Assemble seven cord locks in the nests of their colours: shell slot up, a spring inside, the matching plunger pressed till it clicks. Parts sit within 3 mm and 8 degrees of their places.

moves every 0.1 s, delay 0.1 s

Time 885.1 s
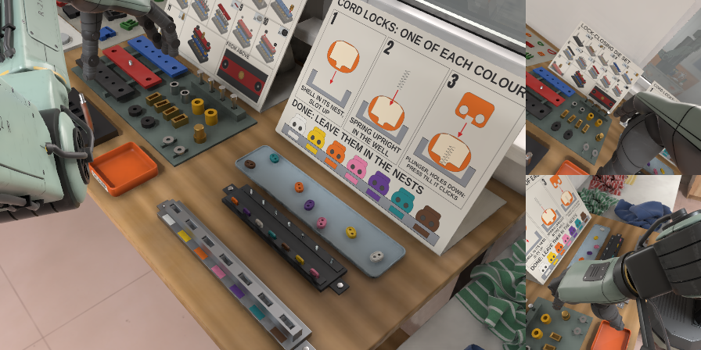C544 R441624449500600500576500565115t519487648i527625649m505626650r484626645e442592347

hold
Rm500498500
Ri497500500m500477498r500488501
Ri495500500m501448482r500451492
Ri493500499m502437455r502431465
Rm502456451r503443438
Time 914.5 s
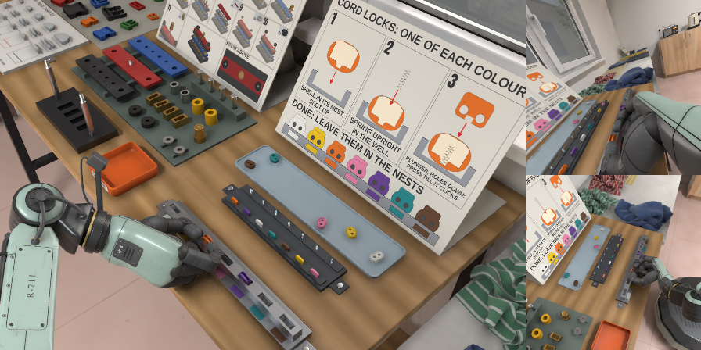C544 R476674388564555554565500424009t522536629i524577631m508552587r486548578e430654295

R505484505496491503500
R509488510493483507500m500500501
R513496516490475509500m500500502r500500501
R514499519488472509500
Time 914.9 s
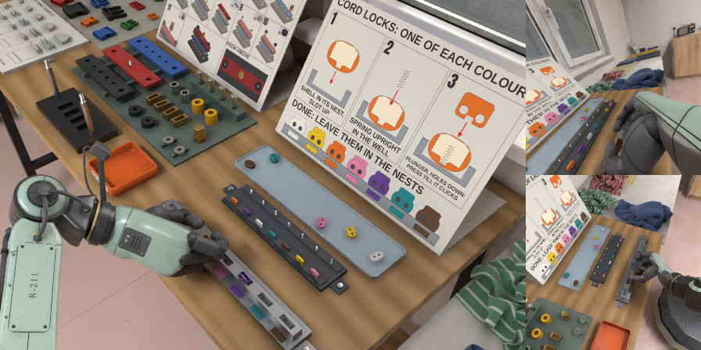C544 R477670390556560557572499430011t522535629i524578631m508552587r486548578e432654292

R514499519487471507500
R513500519486471505500
R513500519486472504500
R513500520486473503500
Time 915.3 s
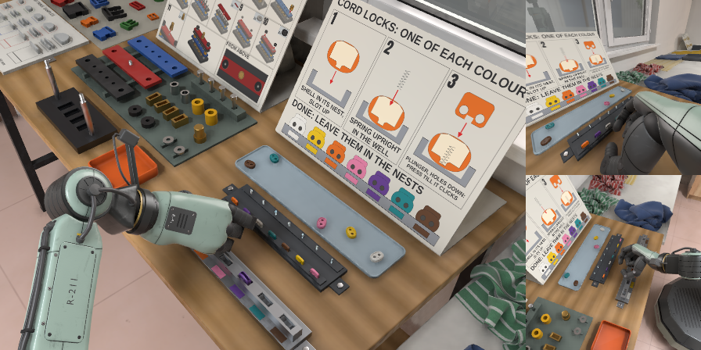C544 R482670400518579559596499471011t522534629i524578631m508552589r486548579e436655290

R512500521486472501500
R512500523485471499500
R512501523484471498500
R512501524485470496500
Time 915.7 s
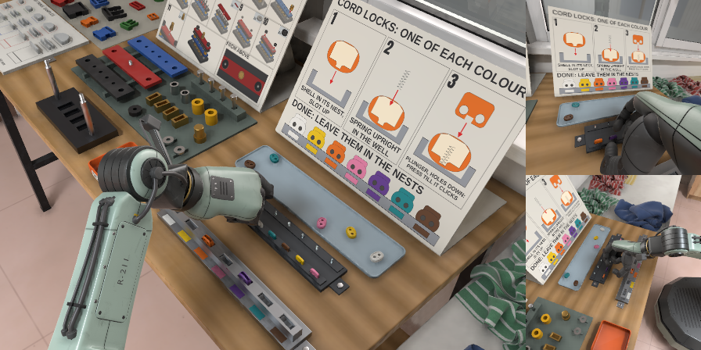C544 R487671408495590542599500513011t522534629i524578631m508552589r486548579e442652298

R511501524486470495500
R510501523486470493500
R509501523487470491500
R509501523488471489500
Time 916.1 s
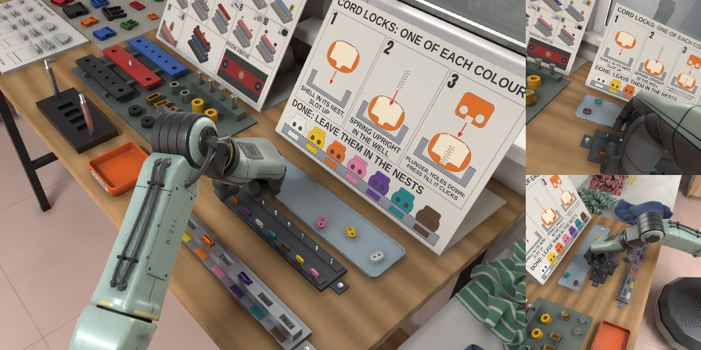C544 R491672416488597520586500550011t522534629i524578631m508552589r486548579e450646311

R509501523490471488500
R508502522491470487500
R507503521492470486500
R507503521494470485500
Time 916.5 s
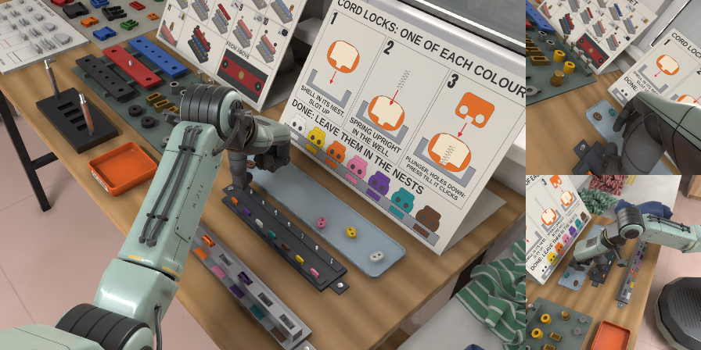C544 R496673426504600497551500586011t522534629i524578631m508552589r486548579e455639322

R507502521496470485500
R507503520498471485500
R507503518500471484500
R507503517502471484500
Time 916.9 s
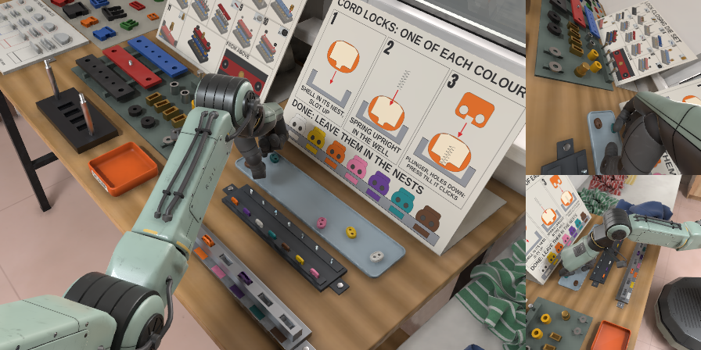C544 R500673436528596497508501600011t522534629i524578631m508552589r486548579e457633327

R507504516503472485500
R507506514504475488500
R505508511504481491500
R504508506503488494500
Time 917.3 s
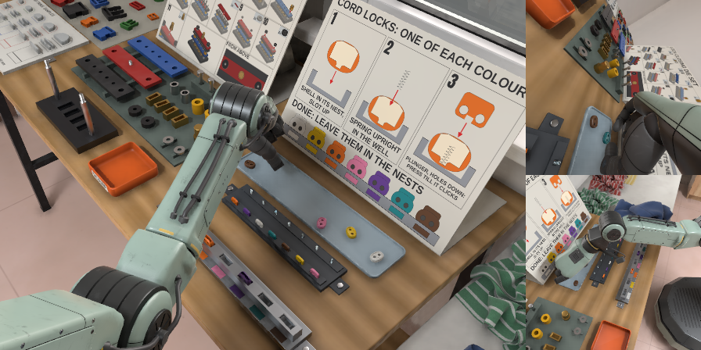C544 R504674444547587516467500595011t522534629i524578631m508552589r486548579e460632328

R502505502
hold
hold
R499507500500499500500
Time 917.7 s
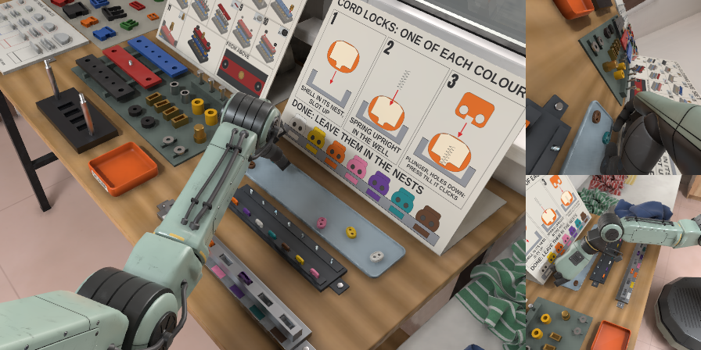C544 R505676446549584523458500591011t522534629i524578631m508552589r486548579e461632327

R499512501
R499509500
hold
hold
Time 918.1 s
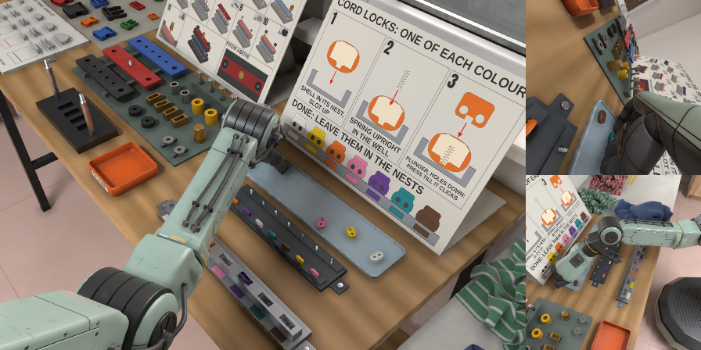C544 R505679446549584523457500590011t522534629i524577630m508552589r486548579e461632327

hold
Rt500502500i500498500
Rt500505500i500495500
hold
Ri501495500
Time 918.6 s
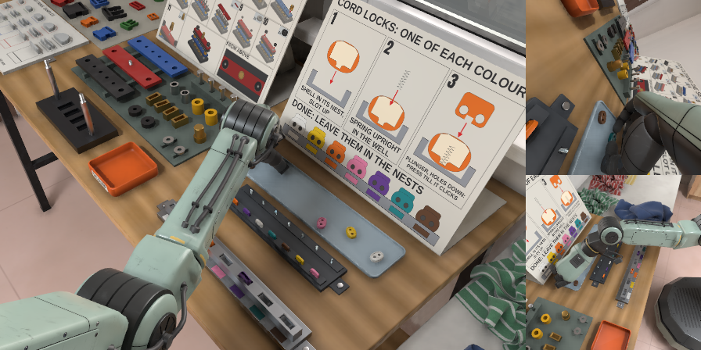C544 R505679446549584524457500590007t522537629i524575630m508552589r486548579e461633327

Rt500497500i500499500
Rt500499499i500498499m500500499r500500499
Ri500499499m500500497r500500497
Rt500501499i500498499m500500497
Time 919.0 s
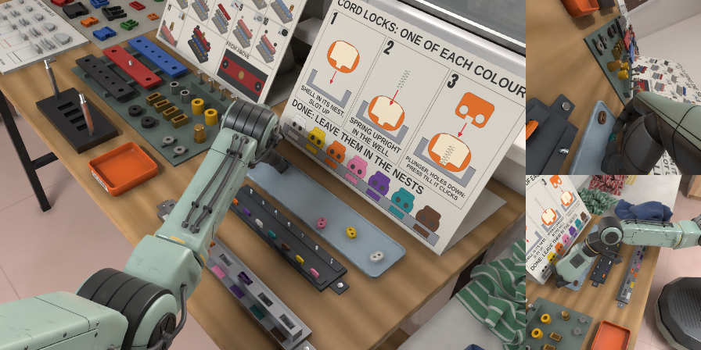C544 R505680446549584523457500590007t522537629i524573630m508552588r486548578e461633327

Rm500500497r500501497
Rt500501500m500501497
hold
R500500500m500500499
R500493499500502501500t500502499
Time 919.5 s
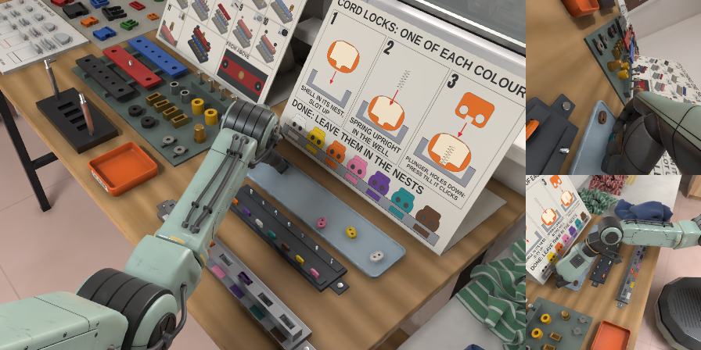C544 R505680446549584523457500590007t522537629i524573630m508553584r486549575e461633327

R500487496499505502500
R500487489498513507500
R500492481496521511500
R501495476496526514500
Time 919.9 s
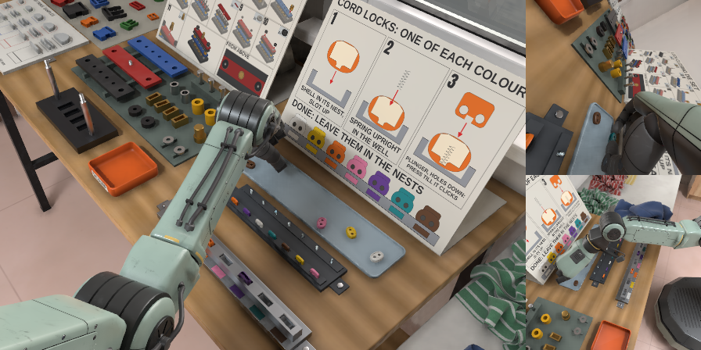C544 R504676441545588515470499595007t522537628i524573630m508552584r486549575e460633327

R501495475498528515500
R502496473499529515500
R502496472500529515500
R502496472502528515500
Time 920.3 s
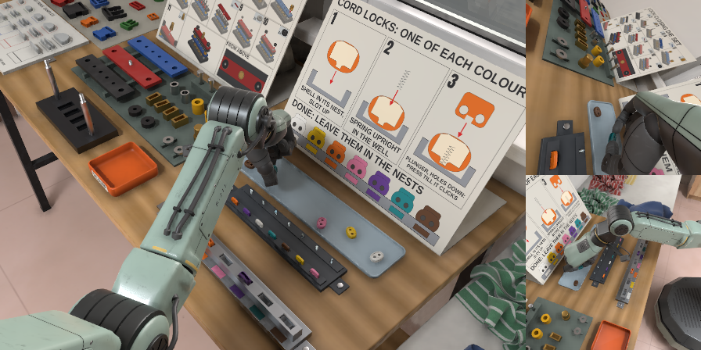C544 R504674429526597497512499599007t522537628i524573630m508552584r486549575e459636323

R501497472504528514500
R501497471505528514500
R502497470506528514500
R501497470508528513500
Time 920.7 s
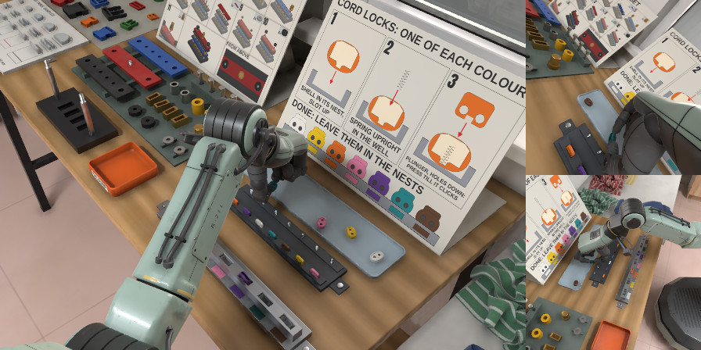C544 R503673417503600499552500585007t522537628i524573630m508552584r486549575e457642316

R500498469509529511500
R500498469510529510500
R500498468512528509500
R499498468513528507500
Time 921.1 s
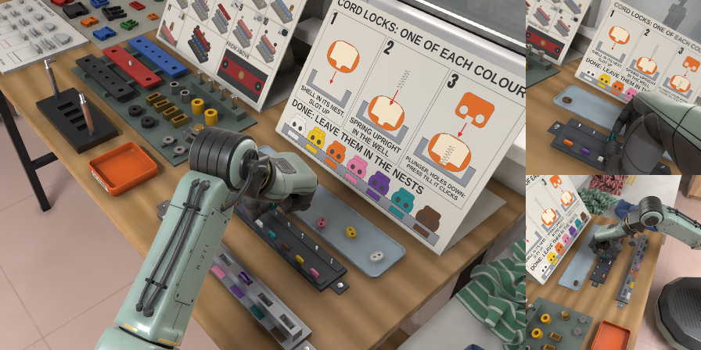C544 R503671404489598517583500555007t522537628i524573630m508552584r486549575e453649304

R498498468513528506500
R497498469514528505500
R497499469515528503500
R496499469515528501500
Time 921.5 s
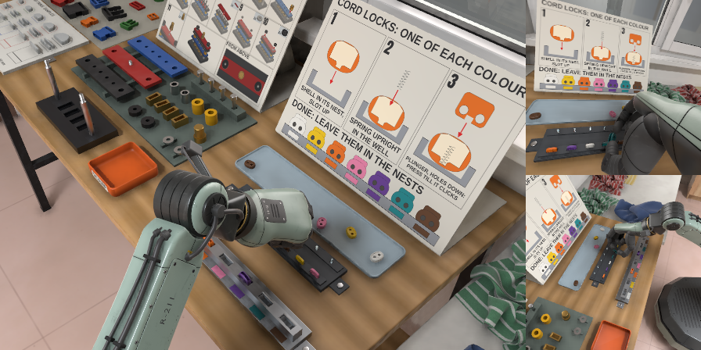C544 R502670391494591542599500516007t522537628i524573630m508552584r486549575e446655289

R495499469515528500500
R495500470514528498500
R495500472514527497500
R495500473513527495500
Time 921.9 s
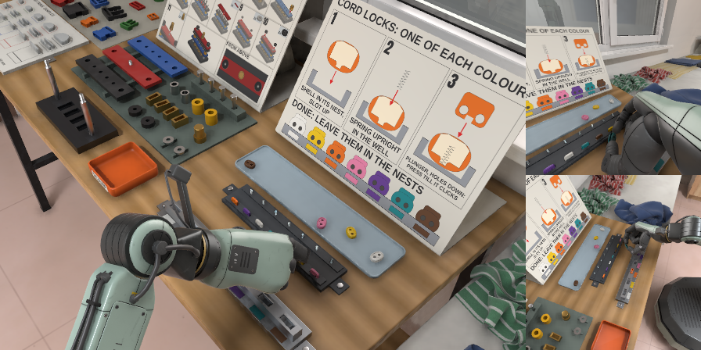C544 R501669378516579559596500473006t522537628i524573630m508552584r486549575e438658274

R495500473513527494500
R494500473512527492500
R494500474511527491500
R495504481509522492500
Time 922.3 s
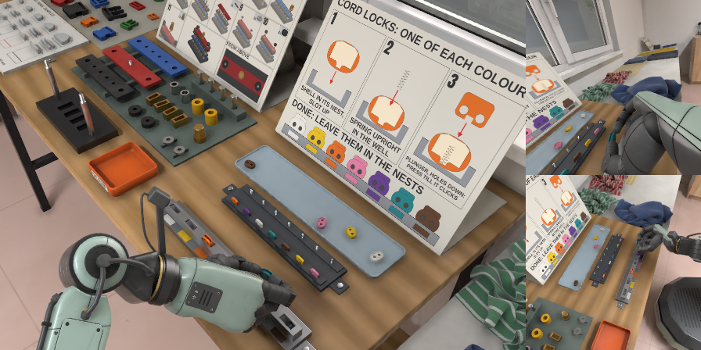C544 R500668366549563560578500437006t522537628i524573630m508552584r486549575e435658267

R497510489505514495500
R499510495502507497500
hold
hold
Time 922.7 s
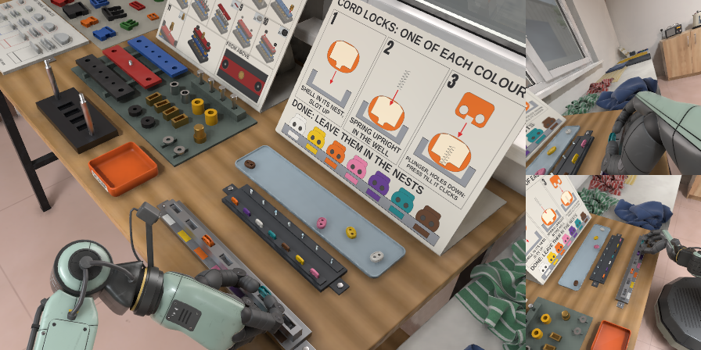C544 R500671361564555554565500424006t522537628i524573630m508552584r486549575e435658267

R500502500499500501500
R500504500
R500505500
R500505500
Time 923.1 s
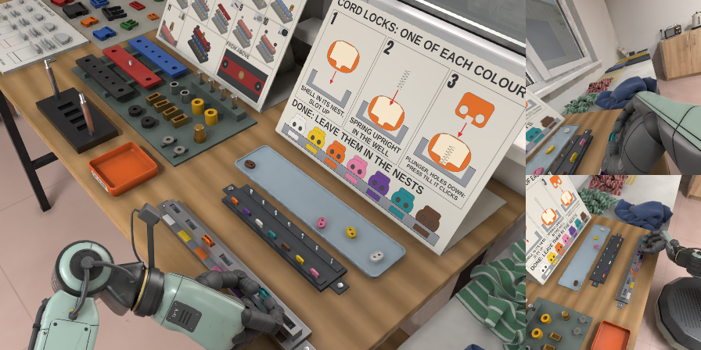C544 R500672361563556554565500424006t522537628i524573630m508552584r486549575e435658268

R501503500
R501502501
R500501500
hold
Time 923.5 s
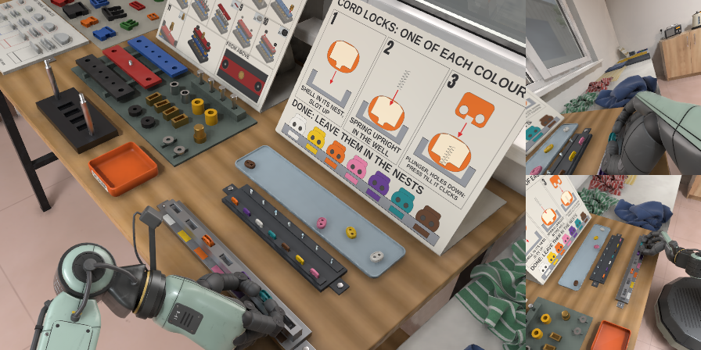C544 R500673361563556554565500424006t522537628i524573630m508552584r486549575e435658268

R498500499
hold
hold
R501500500
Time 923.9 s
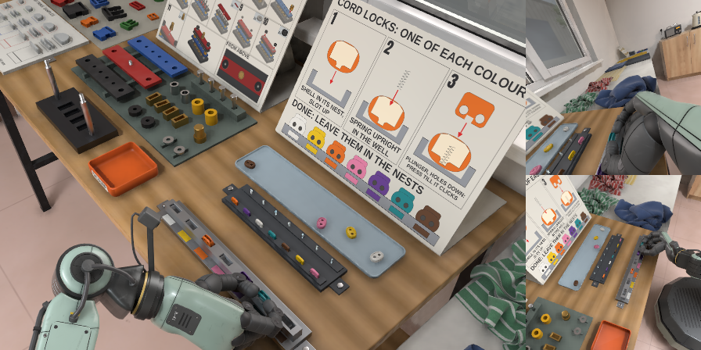C544 R499673361563556554565500424006t522537628i524573630m508552584r486549575e435658267

hold
R501501500
R500501500
hold
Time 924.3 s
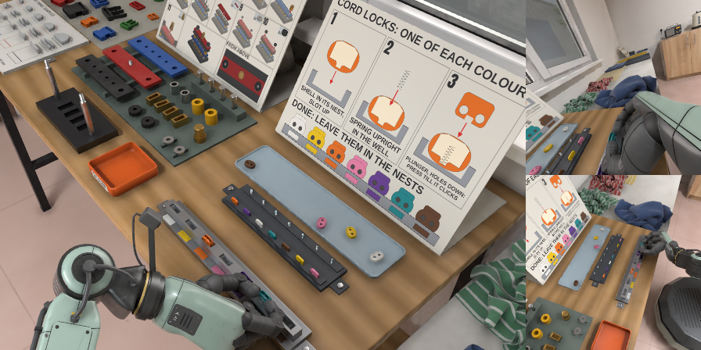C544 R500674361563556554565500424006t522537628i524573630m508552584r486549575e435658267

hold
Rt500501500
Ri500499500
Rt500499500i500501500
hold
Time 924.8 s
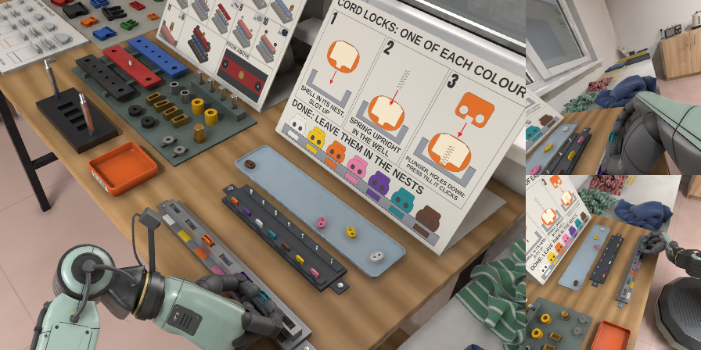C544 R500674361563556554565500424006t522537629i524573630m508552584r486549575e435658267

Rt500498500i500502500
hold
hold
hold
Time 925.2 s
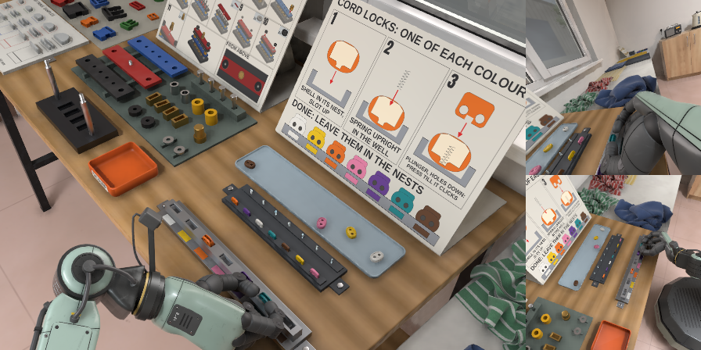C544 R500674361563556554565500424009t522535628i524575630m508552584r486549575e435658267

R501491501t500498500i500502500
R503483505498499502500t500497500
R510486516493495508500t500499500i499502500m500500502r500499502
R518493528487491514500t500501500i499502500m500500504r500499503
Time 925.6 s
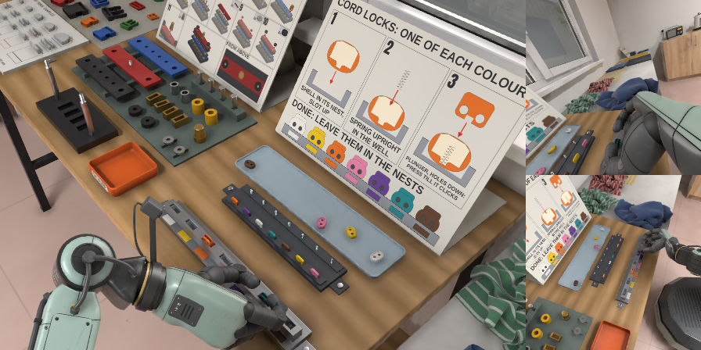C544 R501669363561559553566500425012t522533628i524577630m508552584r486549575e435658269

R523498536483489517500m500500504r500499504
R525501539481488517500m500500503
R524502538481488516500m500500502
R523502537481489515500
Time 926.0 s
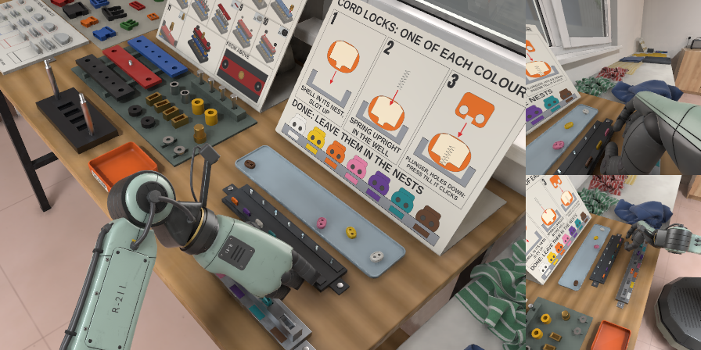C544 R510670378535583543578500437012t522534628i523578630m508552588r486548579e441655289

R521503536481490514500
R520503534482490512500
R518503531483490510500
R516502527485492508500
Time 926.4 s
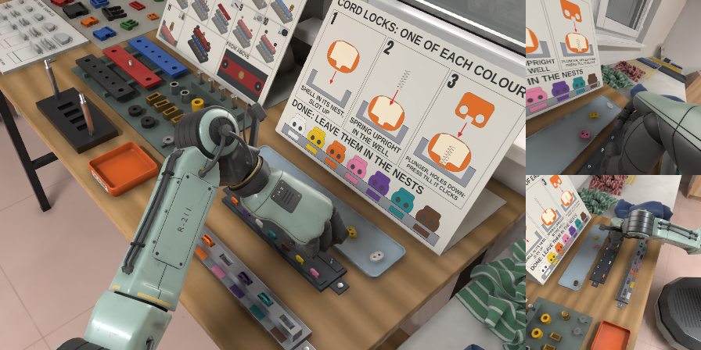C544 R517672391514596523586500449011t522534628i523578630m508552589r486548579e452645313

R514503524487493507500
R511505520489494506500
R507510512493496503500
R503511506497498501500
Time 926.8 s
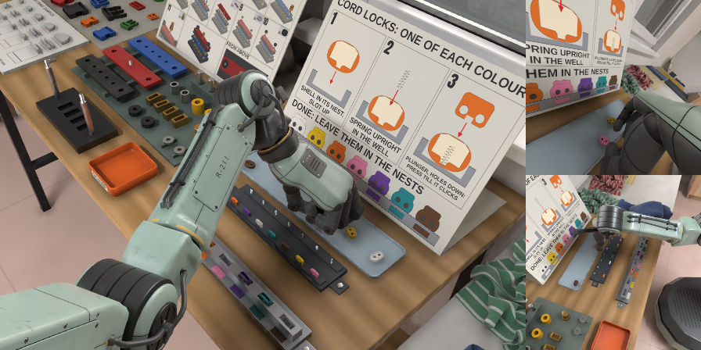C544 R523674401500600501591500459011t522534628i523578630m508552589r486548579e461631329

R500507502
hold
hold
hold
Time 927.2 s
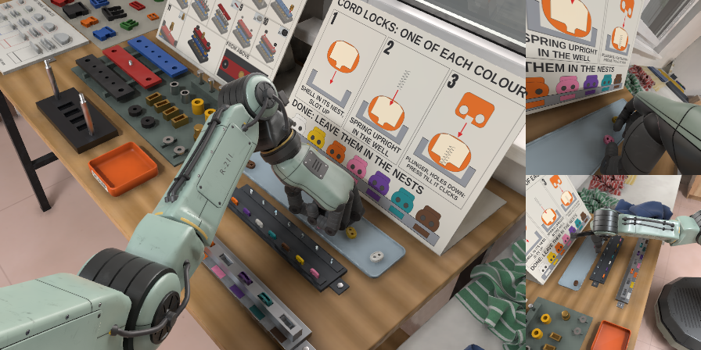C544 R523677402500600500592500460011t522534628i523578630m508552589r486548579e462629331

R500506500
R500511500
R500509500
hold
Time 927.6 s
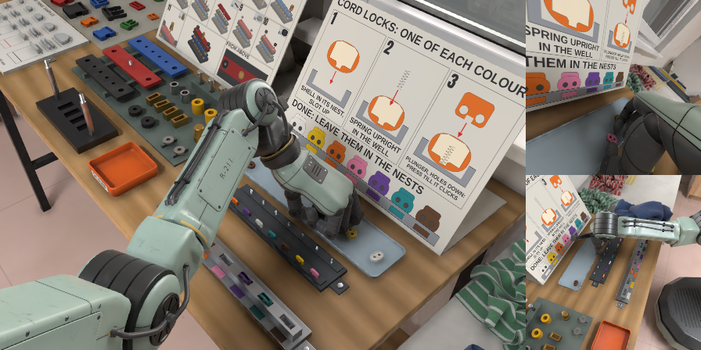C544 R523680402500600500592500460011t522534628i523578630m508552589r486548579e462629331

hold
hold
Rt500503500i500497500
Rt500505500i501495500
hold
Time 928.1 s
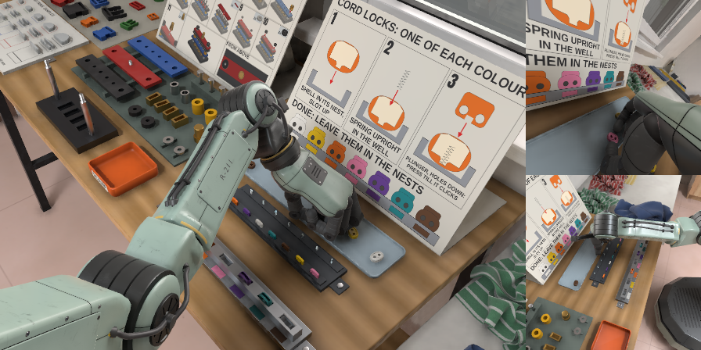C544 R523680402500600500592500460009t522536628i523577630m508552589r486548579e462629331

Ri501495500
Ri500495500
Rt500501500i500495500
Rt500502500i500495500
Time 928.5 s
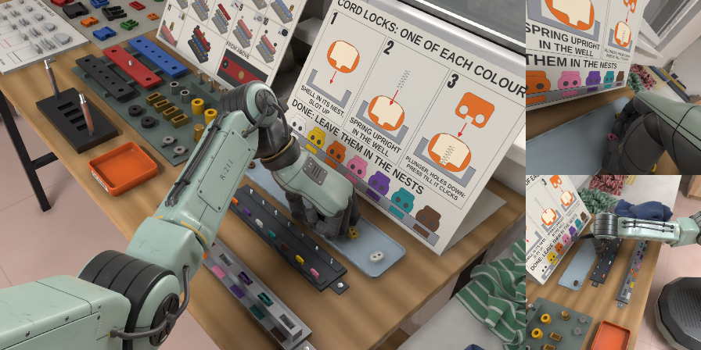C544 R523680402500600500592500460003t522539628i524571631m508552589r486548579e462629331

Rt500499500i500499500
Rt500500499i500499499m500500498r500501498
Rt500503499i500497499m500500496r501500497
Rr501500496
Rm500500496r500500497
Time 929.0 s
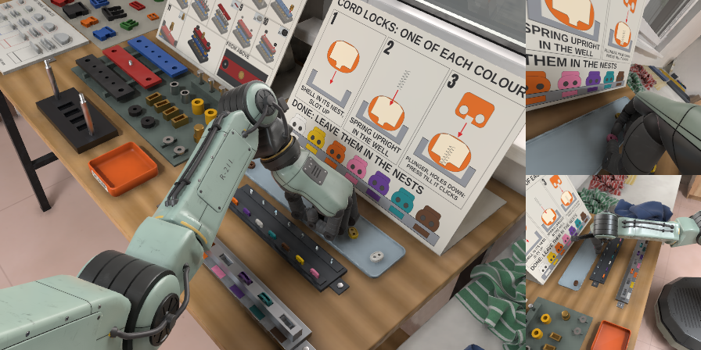C544 R523680402500600500592500460002t522539628i524569631m508552586r487548577e462629331

Rr500501497
hold
Rm500500499
R501498500
R501493500500499500500
